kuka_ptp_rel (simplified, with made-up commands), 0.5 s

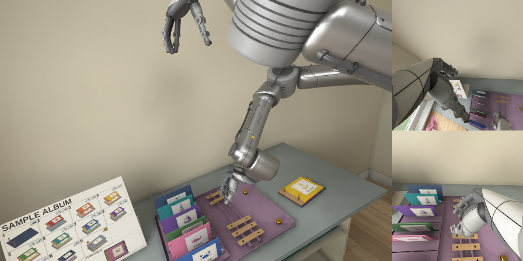R joints 96 11 -102 79 -121 77 -14, 640 106 165, 37 34 -87, 55 -83 -9, 27, tips 15 29 134, 25 72 135, 7 72 135, -11 73 132. L joints 113 43 -58 79 80 -101 59, 691 76 706, 0 0 -100, -100 0 0, 104, tips 9 10 133, 25 -112 135, 6 -113 135, -11 -113 131. Torso joints 809. Base. Camera 379 609 690, 51 -77 -38, -86 -48 -18

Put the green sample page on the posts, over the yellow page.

R: PTP_REL {A1 -1.56, A2 -3.97, A3 -1.59, A4 -10.67, A5 -12.71, A6 -15.56, A7 -6.92}
L: PTP_REL {A1 0.01, A2 0.02, A3 0.01, A4 0.07, A5 0.01, A6 -0.02, A7 0.05}
